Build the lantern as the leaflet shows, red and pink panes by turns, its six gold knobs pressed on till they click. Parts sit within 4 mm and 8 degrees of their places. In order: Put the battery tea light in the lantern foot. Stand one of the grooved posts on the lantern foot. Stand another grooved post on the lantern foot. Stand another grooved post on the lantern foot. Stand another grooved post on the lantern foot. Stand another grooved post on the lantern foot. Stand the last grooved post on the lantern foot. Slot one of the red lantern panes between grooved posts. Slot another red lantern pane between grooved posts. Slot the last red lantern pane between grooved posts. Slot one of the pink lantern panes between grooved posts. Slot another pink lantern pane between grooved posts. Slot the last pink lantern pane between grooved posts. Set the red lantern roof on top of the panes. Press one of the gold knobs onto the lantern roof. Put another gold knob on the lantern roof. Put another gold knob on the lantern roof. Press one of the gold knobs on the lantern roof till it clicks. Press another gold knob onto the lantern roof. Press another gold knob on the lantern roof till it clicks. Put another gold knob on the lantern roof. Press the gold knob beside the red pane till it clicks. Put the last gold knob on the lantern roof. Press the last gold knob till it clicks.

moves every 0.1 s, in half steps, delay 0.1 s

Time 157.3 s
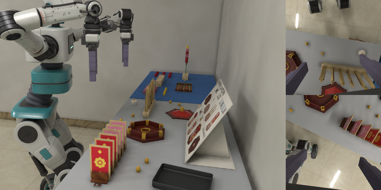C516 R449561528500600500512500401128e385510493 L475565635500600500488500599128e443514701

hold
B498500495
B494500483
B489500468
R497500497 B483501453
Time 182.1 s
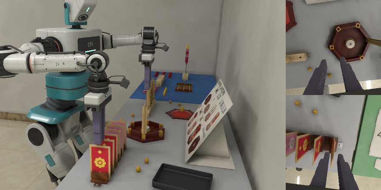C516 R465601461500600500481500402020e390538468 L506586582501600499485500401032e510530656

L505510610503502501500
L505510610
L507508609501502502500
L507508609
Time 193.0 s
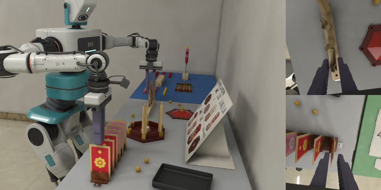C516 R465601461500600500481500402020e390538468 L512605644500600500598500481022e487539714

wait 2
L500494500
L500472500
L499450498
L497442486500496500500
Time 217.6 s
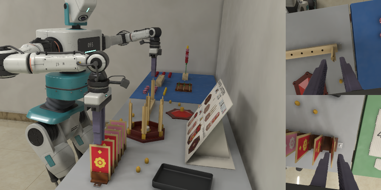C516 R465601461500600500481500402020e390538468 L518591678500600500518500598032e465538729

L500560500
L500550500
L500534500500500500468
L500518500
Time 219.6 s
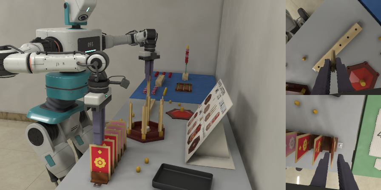C516 R465601461500600499481499402020e390538468 L509591644500600501578499562013e484536717

L470504393498558501500
L472504393498558501500
L472504393498556501500e557492400
L470506393498556501500
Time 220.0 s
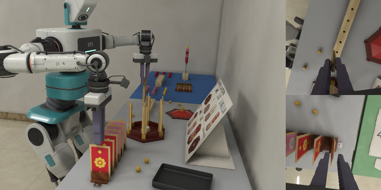C516 R465601461500600499481499402020e390538468 L502592621500600501597500523013e500536698

L470504393497556499500
L470504393498556501500
L470504393498556501500
L470506393497558499500
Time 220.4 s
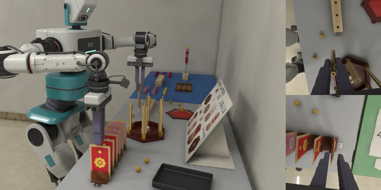C516 R465601461500600499481499402020e390538468 L496593601500600501599501486013e509535674

L472506397497556499500e504494395
L476504413500546500500e498492413
L483502431499536498500e494500431
L492502462497520499500e496506463
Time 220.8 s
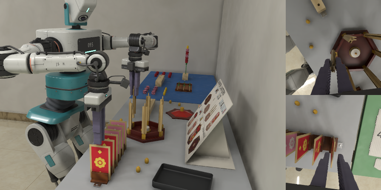C516 R465601461500600499481499402020e390538468 L490594577500600501583501445013e510534650

Le499502492
L501500502498500501500
hold
R500502500 L500500500
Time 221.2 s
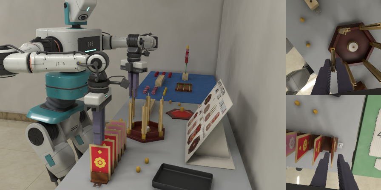C516 R465601461500600500481500402020e390537468 L489594574500600500580500440013e510535646

R496518501502498499500 L500510500
R493536503502496499500 L500522500
R494542502 L500530500
R498536501 L500532500
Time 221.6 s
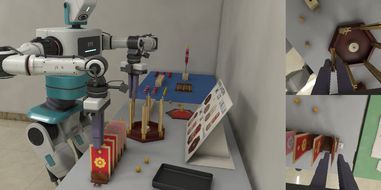C516 R464606461500600500483500401020e389538468 L489597574500600500580500440013e510536646

R500520500 L500530500
L500526500
R500500500 L500516500
hold
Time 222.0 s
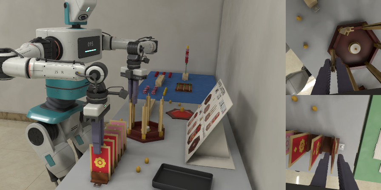C516 R464610461500600500483500401020e389539468 L489603574500600500580500440013e510540646

hold
R500500500500500500480
hold
hold
hold
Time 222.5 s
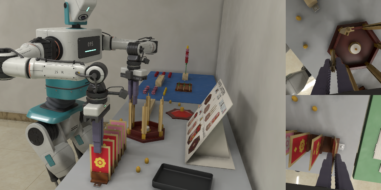C516 R464610462500600500483501401003e389539468 L489604574500600500580500440013e510540646

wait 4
L500500500500500500515
hold
hold
hold
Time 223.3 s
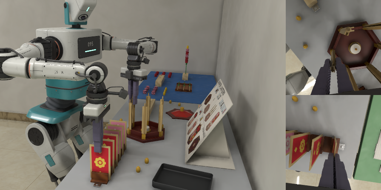C516 R464610462500600501483501401002e389539468 L489604574500600500580500440013e510540646

hold
hold
R499486498 L500484500
R499460498 L500454500
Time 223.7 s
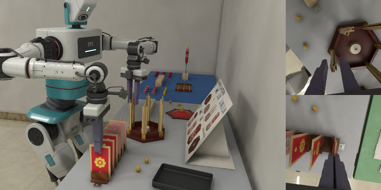C516 R464610462500600501483501401002e389539468 L489604574500600500580500440028e510540646

R500432500 L503426503
R500412500 L507408508
R501400502 L529424523500500500512e500456528
R502394506e518474502 L558460548
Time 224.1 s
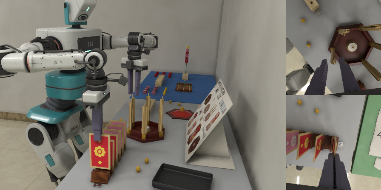C516 R464599461501600500483501401002e389537468 L490592575500600500580500440028e510533647

R508402527501496502500e527470502 L577494564
R518420557499490503500e534472504 L583510568
R523434579499488503500e541474505 L580524567
R524440587500486500500 L578536566
